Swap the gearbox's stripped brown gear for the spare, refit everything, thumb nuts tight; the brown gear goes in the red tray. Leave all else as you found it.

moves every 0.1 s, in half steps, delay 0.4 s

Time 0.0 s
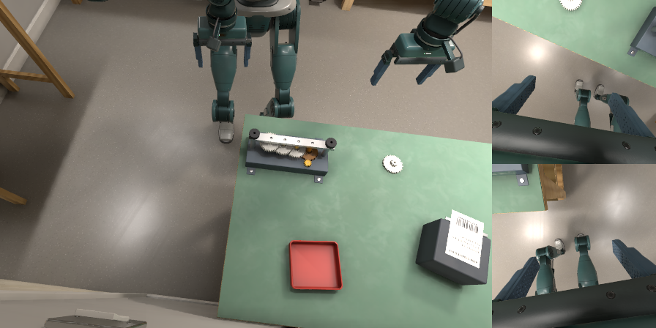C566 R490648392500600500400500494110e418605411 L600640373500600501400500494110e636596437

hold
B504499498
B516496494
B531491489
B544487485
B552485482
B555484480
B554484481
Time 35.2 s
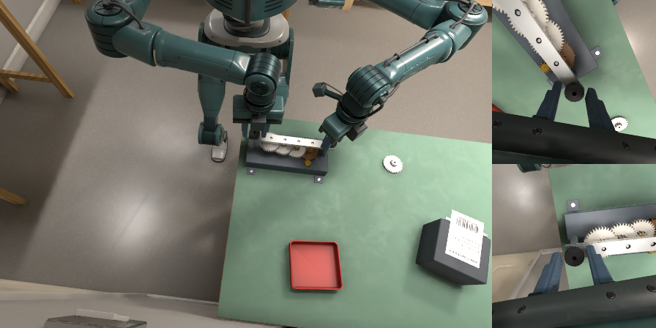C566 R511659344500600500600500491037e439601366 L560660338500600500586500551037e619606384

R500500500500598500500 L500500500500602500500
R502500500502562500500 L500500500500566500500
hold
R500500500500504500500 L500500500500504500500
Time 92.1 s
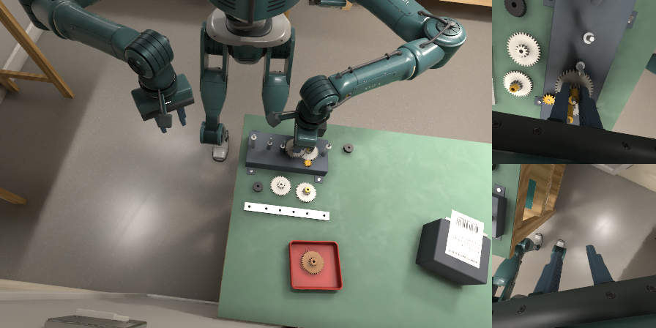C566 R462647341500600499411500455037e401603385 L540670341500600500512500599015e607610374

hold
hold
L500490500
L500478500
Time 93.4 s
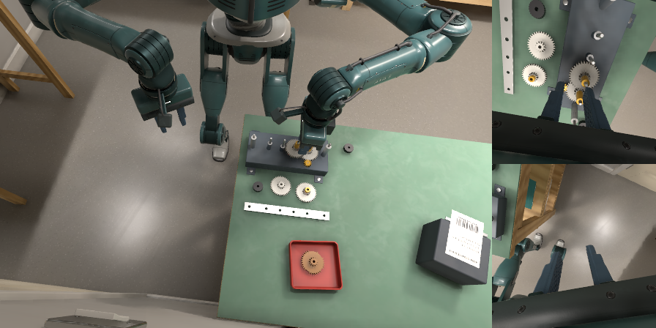C566 R462647341500600499411500455037e401603385 L542660334500600500512500599029e606605374

L510548465
L506528482
hold
hold
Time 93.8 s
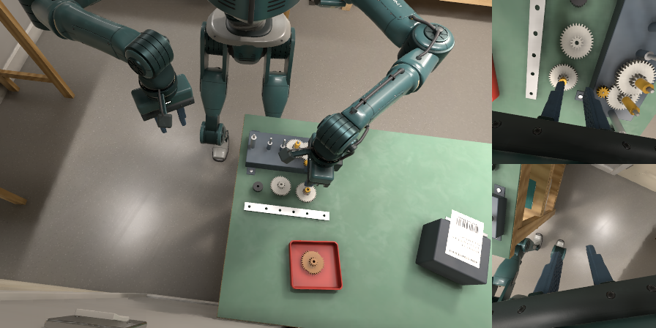C566 R462647341500600499411500455037e401603385 L546671317500600501512499599029e600610370

hold
L500512500
L500526498e495504497
L500532498
L500524498500500500481
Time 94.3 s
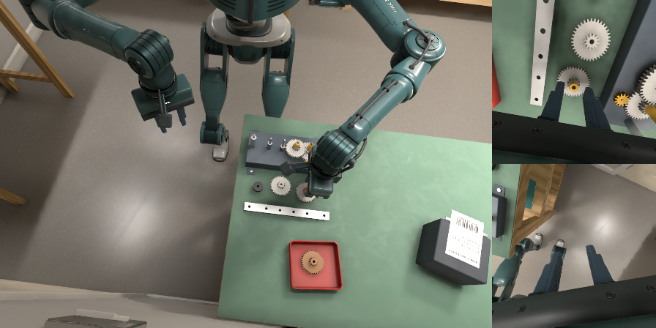C566 R462647341500600499411500455037e401603385 L547676314500600500512500599029e597614369

L500516502
L500508500
hold
L500502500
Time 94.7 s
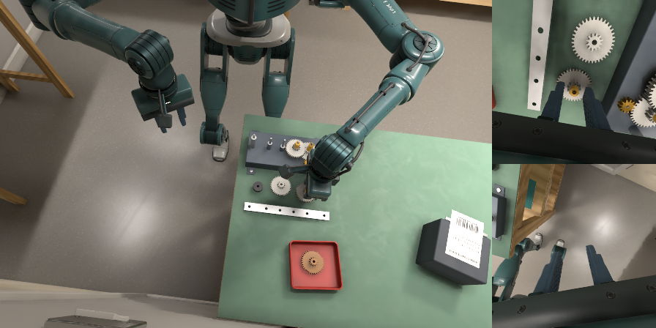C566 R462647341500600499411500455037e401603385 L547680313500600500512500599029e597615369

hold
L500502500500500500495
L500502500500500500504
hold
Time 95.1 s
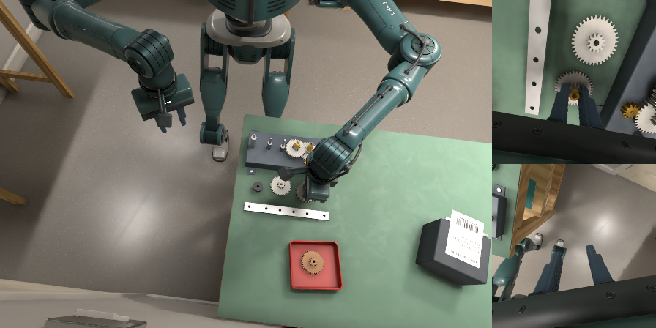C566 R462647341500600499411500455037e401603385 L547682313500600500512500599015e596616369

hold
L500496500
L499488502
L496462507
L491440514
L481426533
L471426552
L461434567e512464507
L457446576e508464506
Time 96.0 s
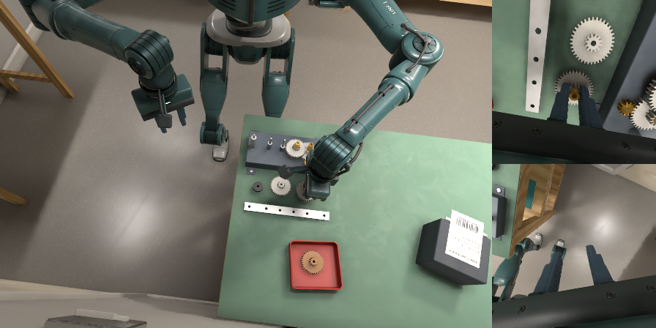C566 R462647341500600499411500455037e401603385 L547679314500600500512500599015e597614369

L453460579e505474505
L457474576
L465486560
L475496541
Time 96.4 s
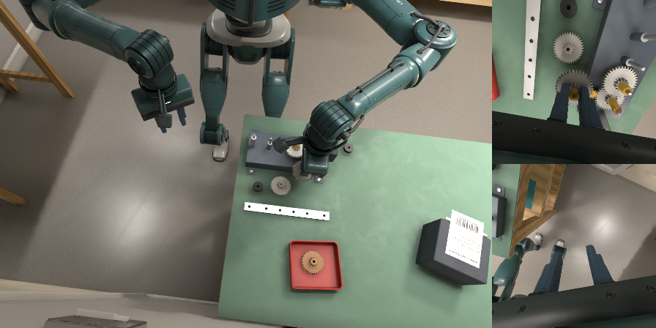C566 R462647341500600499411500455037e401603385 L541664324500600500512500599015e600607370

L486502520
L496502507
hold
hold
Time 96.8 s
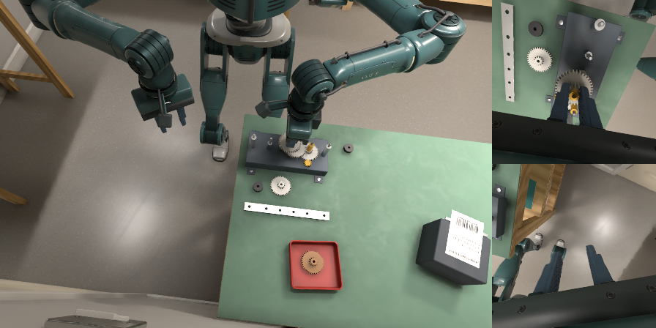C566 R462647341500600499411500455037e401603385 L533657339500600500512500599015e601603371

L500504498
L501510498
L502516500
L500518500
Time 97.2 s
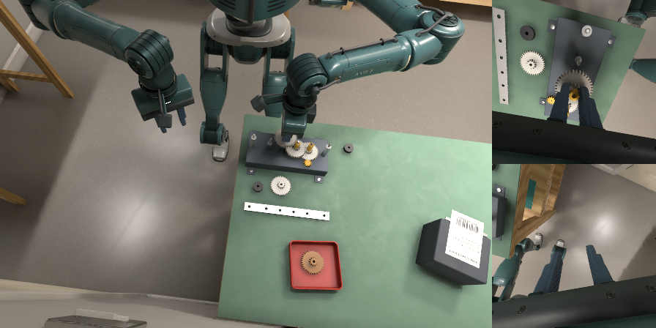C566 R462647341500600499411500455037e401603385 L531658342500600500512500599015e600603371

L500512500
L500506500
hold
hold
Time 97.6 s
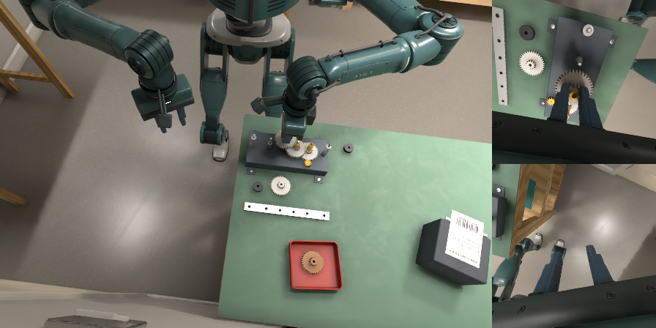C566 R462647341500600499411500455037e401603385 L531659342500600500512500599015e600604371

L500510500
L500520500
L500528500
L500528500
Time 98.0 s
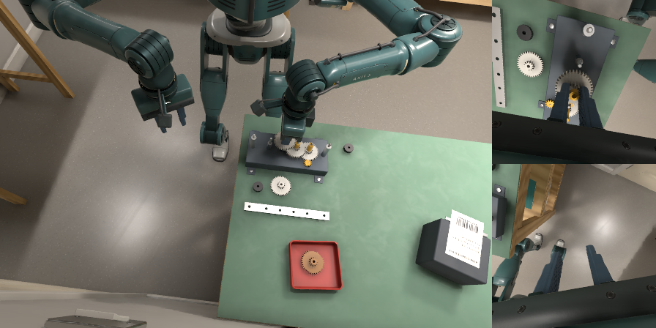C566 R462647341500600499411500455037e401603385 L531661342500600500512500599015e600605371

L500522500
L500514500
hold
L500504500500500500514
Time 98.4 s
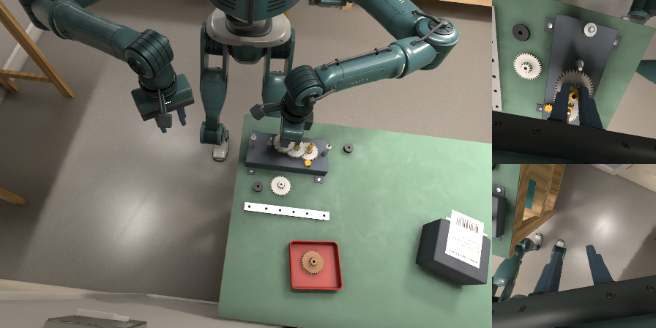C566 R462647341500600499411500455037e401603385 L531665342500600500512500599015e600607370

hold
hold
hold
hold
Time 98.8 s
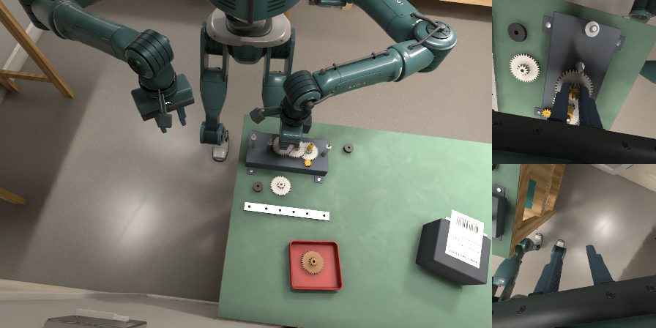C566 R462647341500600499411500455037e401603385 L531668342500600500512500599017e600609370

hold
L500478500
L499458496
L499452480
L498466457e486478495
L500500432
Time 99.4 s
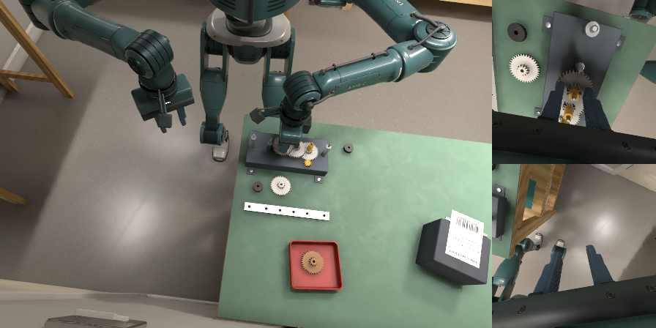C566 R462647341500600499411500455037e401603385 L531668342500600500512500599029e600609370

L499534418
L499564420
L498578433
L499572453
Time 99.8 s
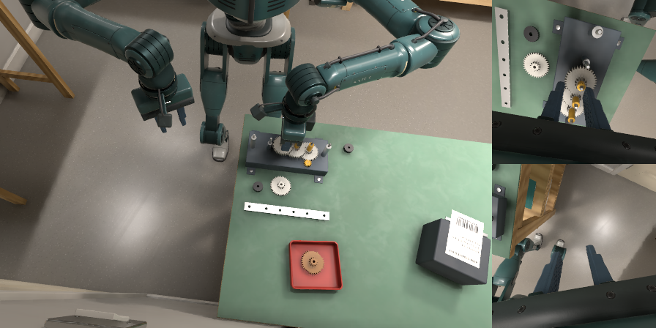C566 R462647341500600499411500455037e401603385 L531660337500600500512500599029e598605370

L500552473
L501528487
hold
hold
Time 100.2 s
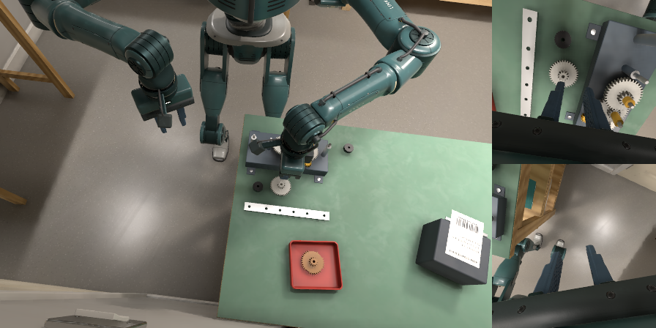C566 R462647341500600499411500455037e401603385 L530671321500600501512499599029e590611366

hold
L500514500
L500528500500500500481
L498526500
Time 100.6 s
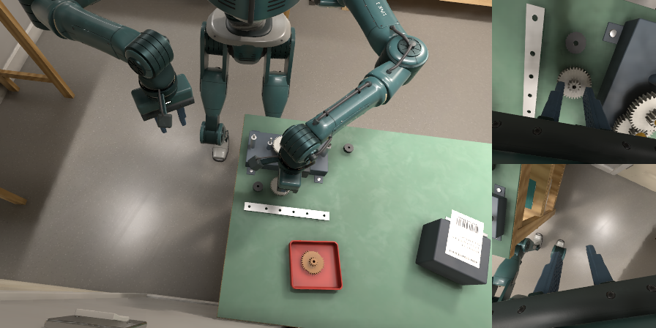C566 R462647341500600499411500455037e401603385 L530678318500600500512500599029e588615365

L498512500
hold
hold
hold
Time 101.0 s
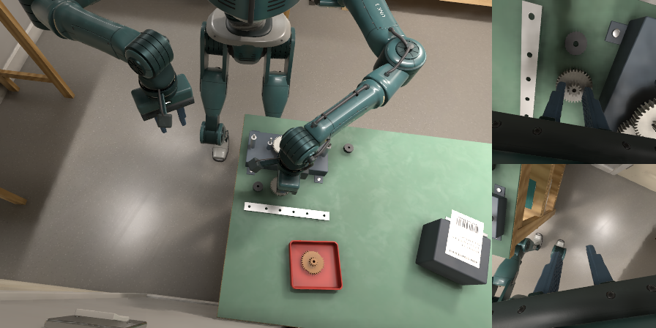C566 R462647341500600499411500455037e401603385 L530682318500600500512500599022e587616365

L500502500500500500495
L500502500500500500504
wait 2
L500496500e502492501
L500488500e500486498
L499464502
L498444509
L493424522
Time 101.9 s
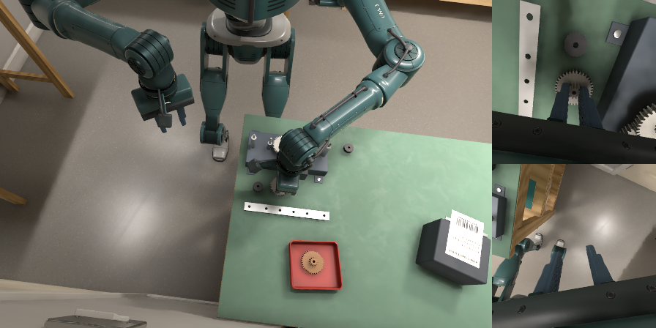C566 R462647341500600499411500455037e401603385 L530682318500600500512500599015e587617365

L489420538
L481428556
L476440570e516464508
L475460576
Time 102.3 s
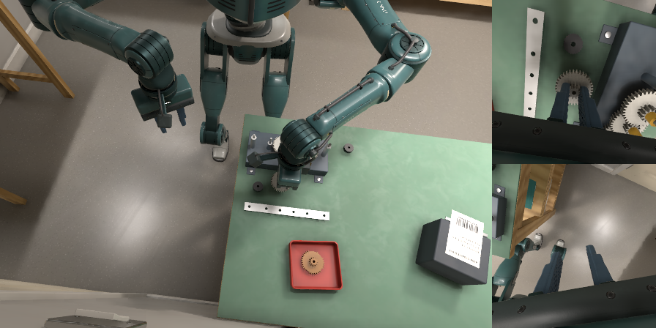C566 R462647341500600499411500455037e401603385 L530674319500600500512500599015e588613365

L477476574
L481492558
L487498538
L493502520
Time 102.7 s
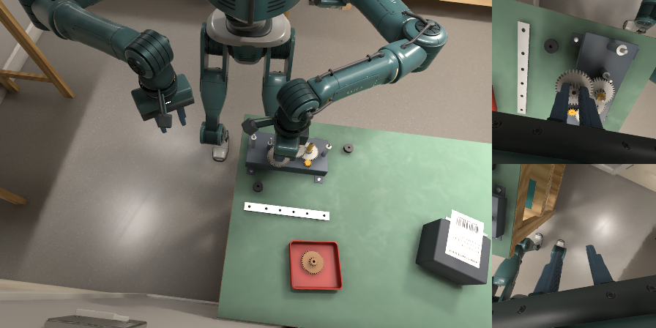C566 R462647341500600499411500455037e401603385 L526659332500600500512500599015e592605367

hold
hold
hold
L500506500
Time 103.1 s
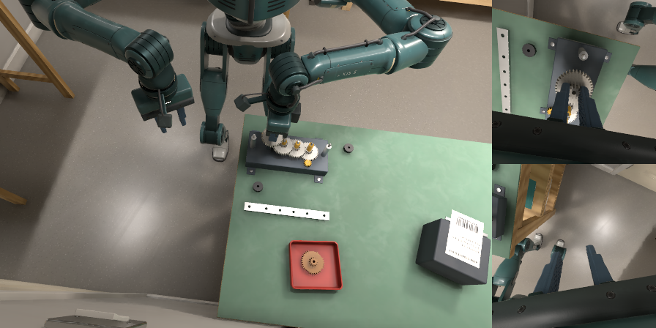C566 R462647341500600499411500455037e401603385 L522657343500600500512500599015e593603368

L500510500
L500516500
L500520500
L500514500
hold
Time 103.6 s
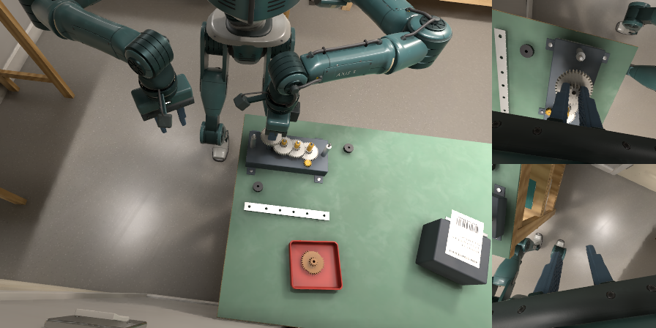C566 R462647341500600499411500455037e401603385 L522658343500600500512500599015e593604367

hold
L500514500
L500526500
L500526500
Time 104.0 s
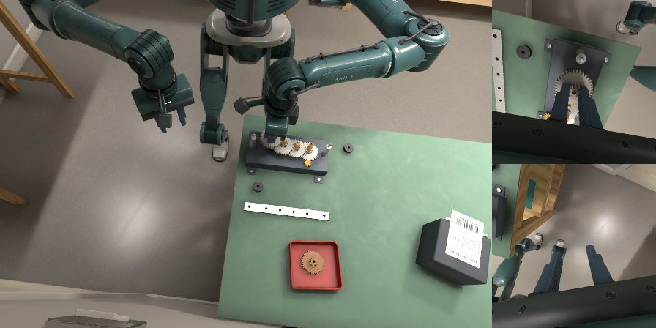C566 R462647341500600499411500455037e401603385 L522661343500600500512500599015e593605367

L500516500
hold
L500502500498502500514
hold
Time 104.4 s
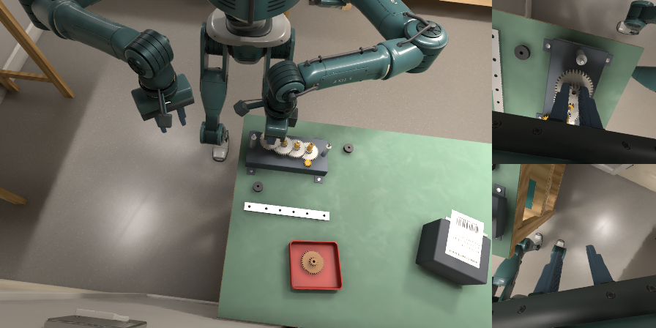C566 R462647341500600499411500455037e401603385 L522664343500600500512500599015e593607367

L500502500500500500500
hold
hold
hold
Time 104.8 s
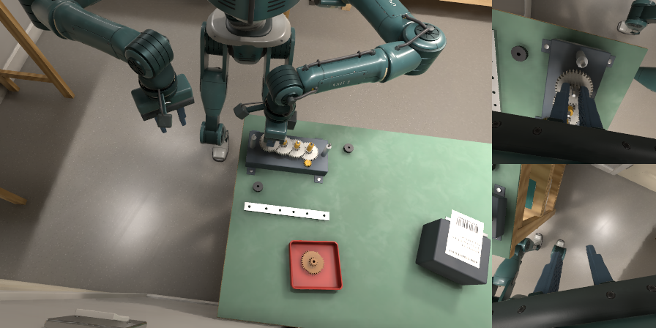C566 R462647341500600499411500455037e401603385 L522666343500600500512500599015e593608367

hold
hold
L500484500
L501468498500500500507e498480500
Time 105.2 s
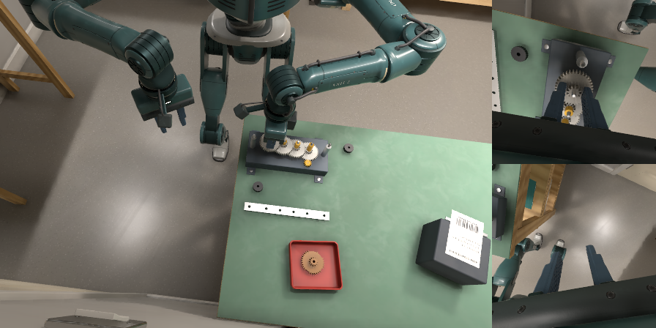C566 R462647341500600499411500455037e401603385 L522666343500600500512500599029e593608367

L504466481e498480500
L511478460e496488499
L517494434e486498495
L523508414e484508494
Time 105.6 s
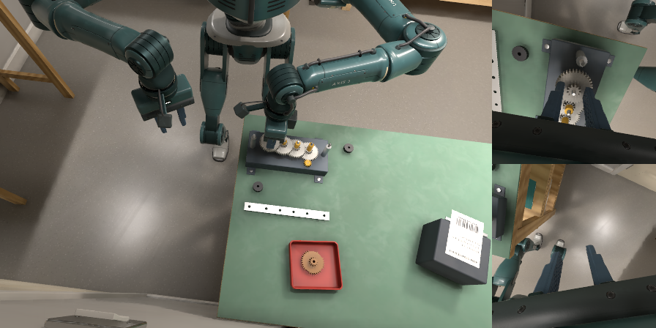C566 R462647341500600499411500455037e401603385 L522664343500600500512500599029e593608367

L525522408e477514491
L524532410e471514491
L523544414
L523548416
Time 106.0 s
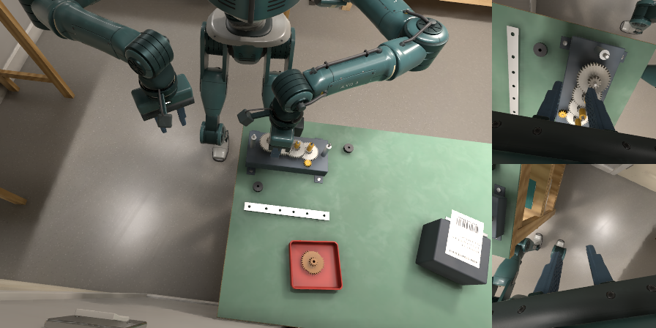C566 R462647341500600499411500455037e401603385 L525661332500600500512500599036e592605367

L521556423
L517560432
L513552450
L509540469
